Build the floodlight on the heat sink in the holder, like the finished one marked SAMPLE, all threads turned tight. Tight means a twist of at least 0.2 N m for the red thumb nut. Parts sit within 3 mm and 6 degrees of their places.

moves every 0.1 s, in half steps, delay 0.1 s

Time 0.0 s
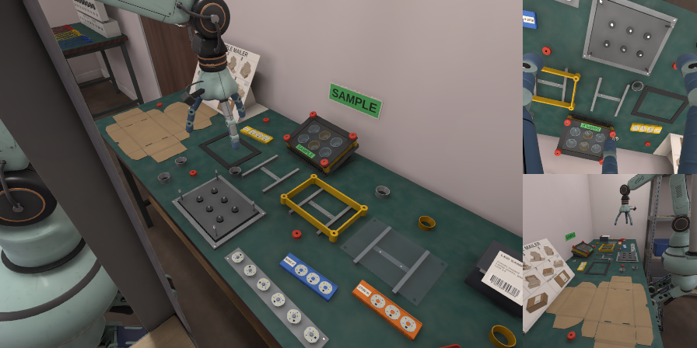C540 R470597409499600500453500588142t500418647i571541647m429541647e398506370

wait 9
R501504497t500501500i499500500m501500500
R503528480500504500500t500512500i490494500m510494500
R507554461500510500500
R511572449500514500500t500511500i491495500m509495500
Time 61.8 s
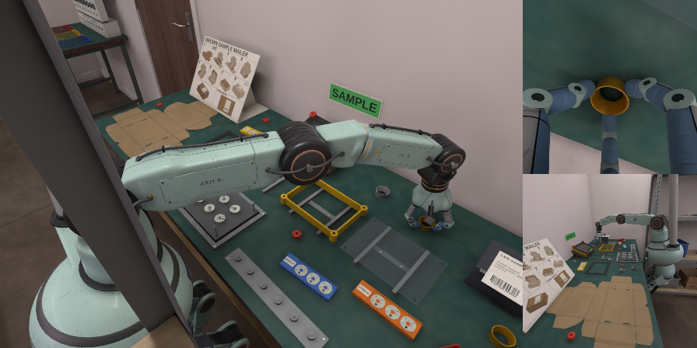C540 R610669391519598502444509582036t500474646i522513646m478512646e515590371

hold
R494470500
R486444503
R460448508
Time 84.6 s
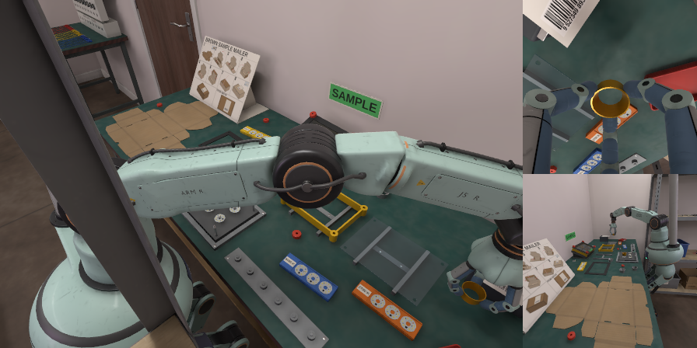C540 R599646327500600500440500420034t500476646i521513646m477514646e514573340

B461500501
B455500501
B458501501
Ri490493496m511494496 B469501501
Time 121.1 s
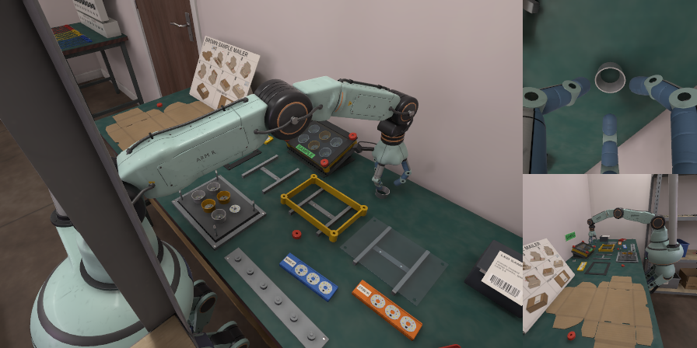C540 R588659424509600497573495568049t500468646i528516647m472516647e506576390

hold
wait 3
R499500498
hold
hold
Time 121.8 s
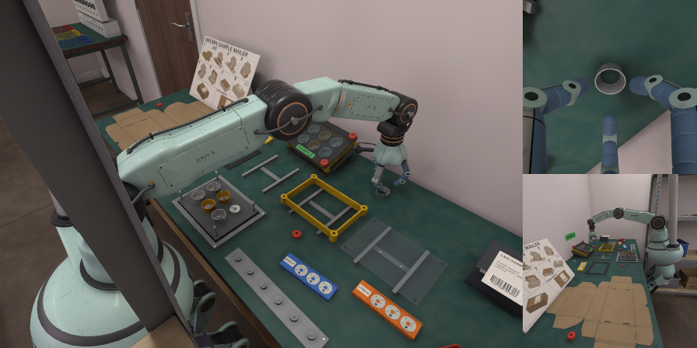C540 R588659424509599497573495568049t500468646i528516647m472516647e506576390

hold
R498518501
R500538500
R500542500
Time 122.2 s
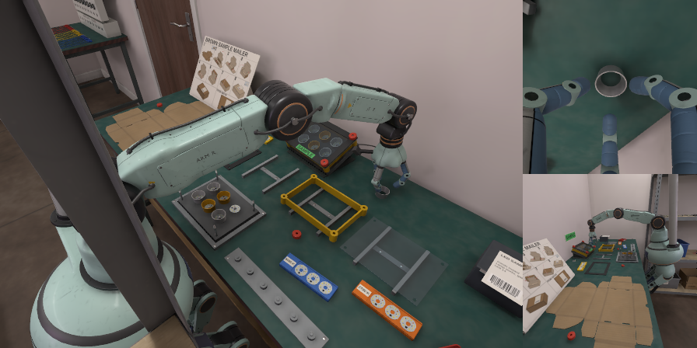C540 R588662424509600497573495568049t500468646i528516647m472516647e506576390

R500534500
R500526500
R500518500
R500508500
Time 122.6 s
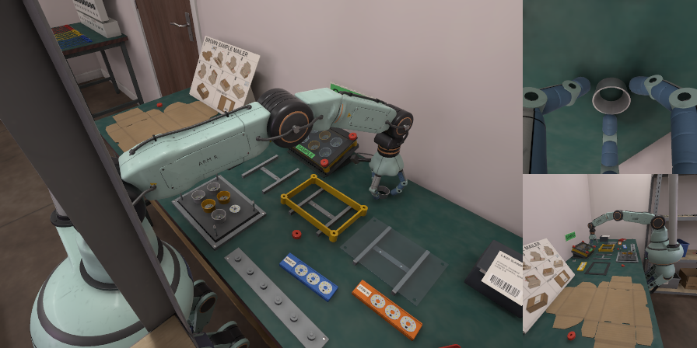C540 R588669424509600497573495568049t500468646i528516647m472516647e507581391

R500504500
hold
Rt500504500i495497500m504498500
hold
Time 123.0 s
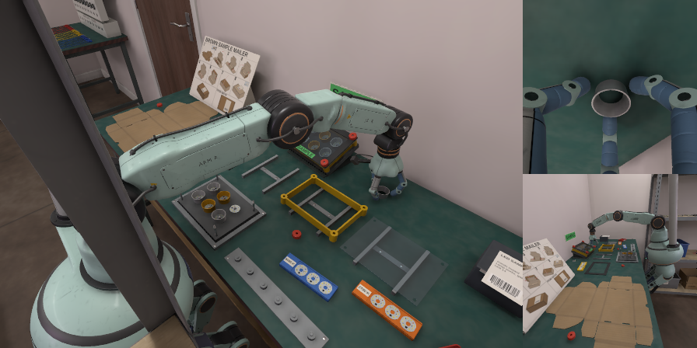C540 R588670424509599497573495568048t500468646i528516647m472516647e507582391

Rt500504500m504498500
Rt500504500i495497500m504497500
Rt500504500i495497500m504497500
Rt500504500i495497500m504497500
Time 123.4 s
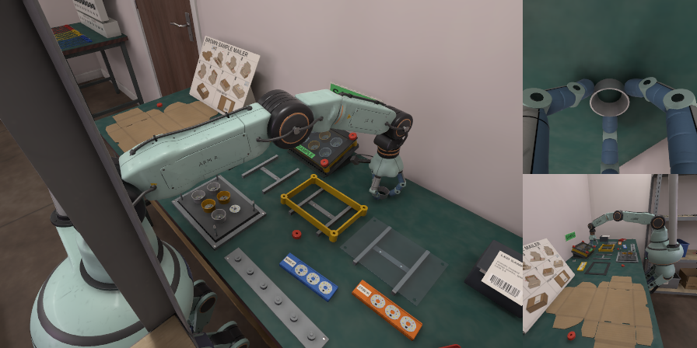C540 R588670424510599497573495568038t500473646i523513647m476514647e507582391

Rt500501500i497499499m502499499
Rt500504498i493496497m507497497
Rt500508497i489494495m511494495
Ri489493494m512494495
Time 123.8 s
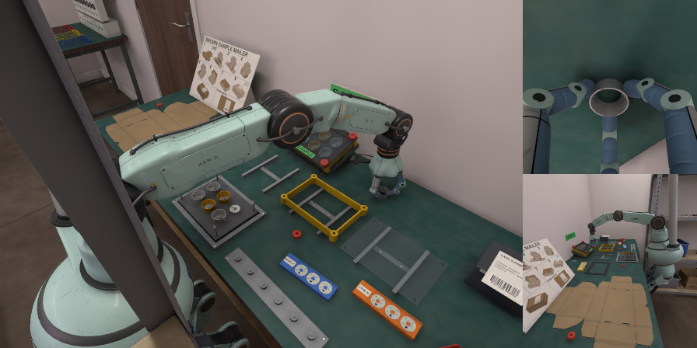C540 R588670424509599497573495568035t500474646i521512647m477513646e507582391

Rt500508497i489494495m511494496
hold
hold
R496472500
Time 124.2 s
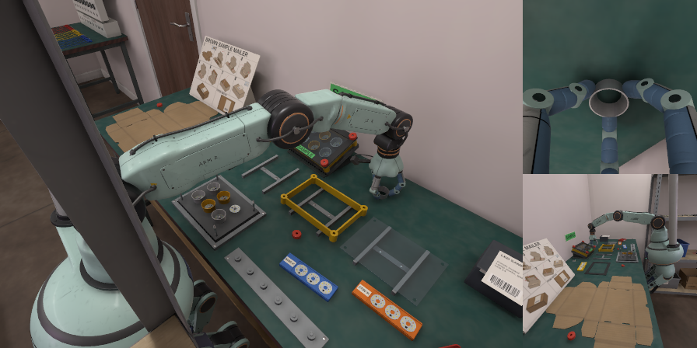C540 R588670424510599497573495568034t500474646i521512646m478512646e507582391

R486446497500502500500
R457444493500508500500
R427460489500514500500
R407470486500518500500
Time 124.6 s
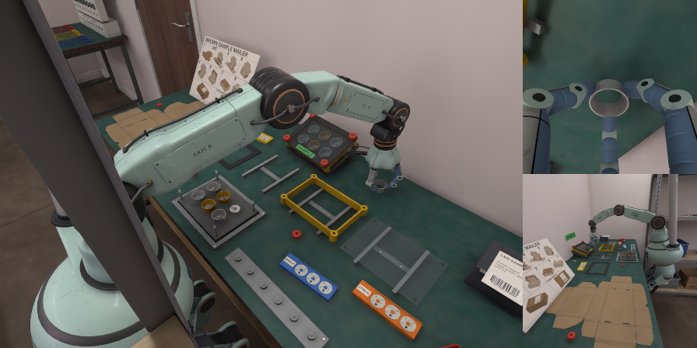C540 R581661423510599497576495565034t500474646i521512646m478512646e504569390

R398480485501520502500
R396486484499520503500
R395486482499520503500
R394486484499520503500
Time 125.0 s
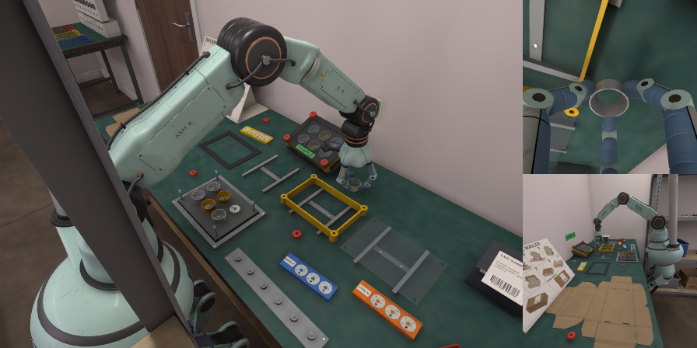C540 R559656419510599495585494553034t500474646i521512646m478512646e492546389

R394486484499520503500
R394486484501520502500i491493495
R395484482501520502500
R395484482499520503500
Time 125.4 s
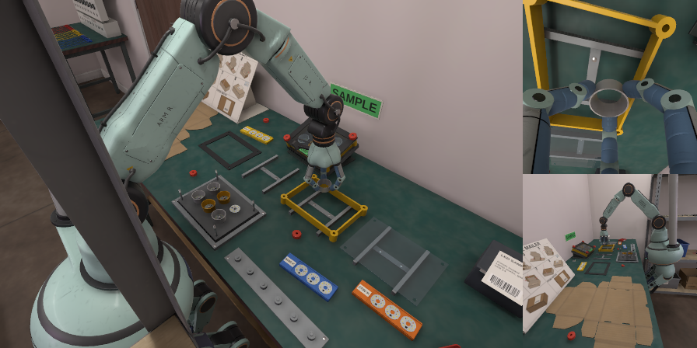C540 R536653416509599495592494539034t500474646i521512646m478512646e480531387

R396486484499520503500
R396486484499520503500
R396486484499520503500
R396486484499520503500
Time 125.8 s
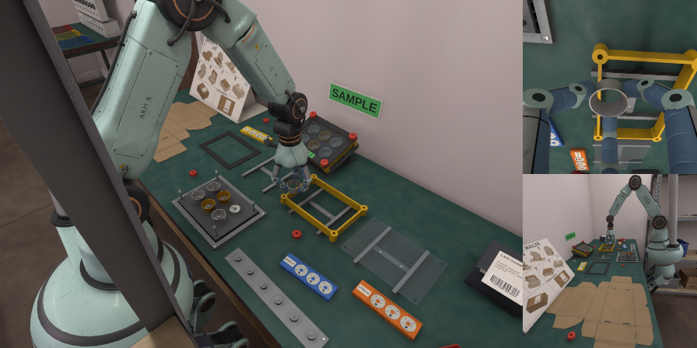C540 R513650411508599493597494525034t500474646i521511646m478512646e467520384

R396486485501520502500
R396486485501520502500
R396486484499520503500
R400486484499522503500
